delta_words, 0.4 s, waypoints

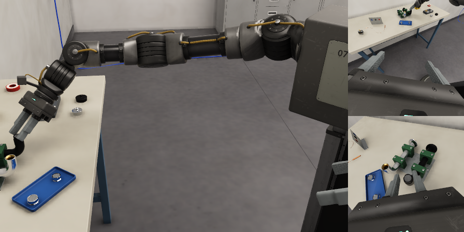R -450 613 904, -53 62 -58, -73 0 68, 34. L 270 419 479, -75 54 38, 54 18 82, 110. Camera 717, 0 52 85, 100 -1 0

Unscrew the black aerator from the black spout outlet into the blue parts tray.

R left 1 near 1 tipaway 1 cw 33 L right 0
